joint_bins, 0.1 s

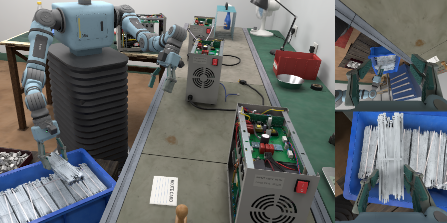R joints 37 25 58 30 -78 160, 535 -383 186, 36 8 -93, 12 -99 -4, 60. L joints 70 -7 48 26 -103 -74, 585 46 413, 17 -49 -86, 98 5 17, 95. Torso joints 202. Camera 1561 -694 908, -70 57 -44, 61 79 5

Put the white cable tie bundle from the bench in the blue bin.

133 128 108 127 143 126 107 128 128 128 128 128 128 202 128
